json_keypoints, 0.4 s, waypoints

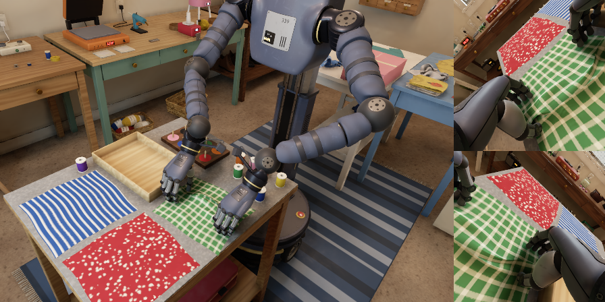R 626 80 795, 1 4 -100, 99 16 1, 52, tips 15 14 124, 21 79 125, 4 83 125, -13 81 122, -27 82 110. L 600 261 795, 1 -3 -100, -100 9 -1, 53, tips 14 -11 124, 21 -78 125, 4 -81 125, -12 -78 122, -27 -80 109. Base. Camera 1101 669 1525, -61 -53 -59, -69 72 7
{"right": {"points": [625.0, 75.3, 915.0, 590.4, 74.2, 794.5, 661.5, 85.6, 795.6], "thumb": [14.7, 14.1, 124.2], "index": [21.1, 79.2, 125.4], "middle": [4.0, 82.9, 125.2], "ring": [-12.5, 80.8, 122.0], "little": [-27.3, 81.5, 109.7]}, "left": {"points": [598.8, 264.9, 914.6, 563.6, 264.4, 794.2, 636.2, 258.2, 795.1], "thumb": [13.8, -11.3, 124.0], "index": [21.1, -77.6, 124.8], "middle": [4.0, -80.7, 124.8], "ring": [-12.5, -78.5, 121.6], "little": [-27.3, -79.6, 109.4]}, "base": [0.0, 0.0, 0.000]}

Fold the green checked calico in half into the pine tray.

{"right": {"points": [626.8, 75.1, 908.2, 617.6, 78.0, 788.1, 638.4, 81.3, 788.5], "thumb": [17.3, 45.5, 117.9], "index": [20.4, 60.4, 122.8], "middle": [4.0, 67.5, 123.1], "ring": [-12.5, 70.9, 122.0], "little": [-27.2, 73.2, 109.4]}, "left": {"points": [599.2, 266.0, 907.6, 589.9, 263.2, 787.5, 611.7, 261.3, 787.8], "thumb": [17.1, -44.3, 118.2], "index": [20.5, -60.0, 122.8], "middle": [4.1, -66.6, 123.4], "ring": [-12.5, -68.0, 121.7], "little": [-27.4, -69.9, 109.4]}}
